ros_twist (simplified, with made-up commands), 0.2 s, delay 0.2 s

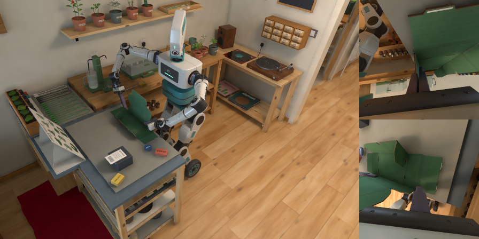R 419 -228 45, 1 49 -87, -1 -87 -49, 0. L 410 47 47, -1 -88 -47, 100 -1 1, 3. Base. Camera 1265 1284 1307, -54 -55 -63, -74 67 5

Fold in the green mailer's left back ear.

right_twist: {linear: {x: 0.047, y: 0.112, z: -0.003}, angular: {x: 0.53, y: 0.00, z: 0.03}}
right_gripper: {position: 0.000}
left_twist: {linear: {x: 0.000, y: 0.000, z: 0.000}, angular: {x: 0.00, y: 0.00, z: 0.00}}
left_gripper: {position: 0.000}
cmd_vel: {linear: {x: 0.000, y: 0.000}, angular: {z: 0.00}}
